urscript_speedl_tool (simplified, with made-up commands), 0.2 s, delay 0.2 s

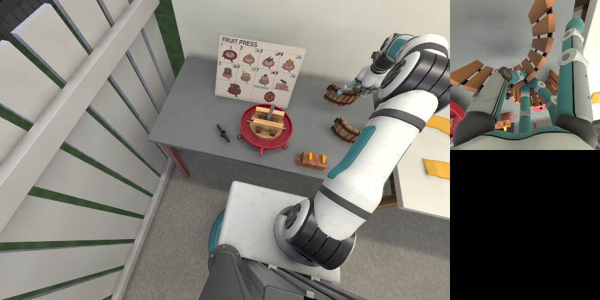R 622 665 609, 18 98 12, 34 5 -94, 5, tips 0 -10 145, 95 -31 143, 6 9 146, -6 9 146, -90 -29 145. Base. Camera 843, 0 91 42, 100 0 0

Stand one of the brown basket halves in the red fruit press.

speedl(in_tool([-0.104, -0.102, -0.185, 0.12, 0.01, -1.08]), a=5)
rq_move(226)
set_thumb([0.000, 0.000, 0.000])
set_index([0.000, 0.000, 0.000])
set_middle([0.000, 0.000, 0.000])
set_ring([0.000, 0.000, 0.000])
set_little([0.000, 0.000, 0.000])
set_base([0.000, 0.000, 0.00])
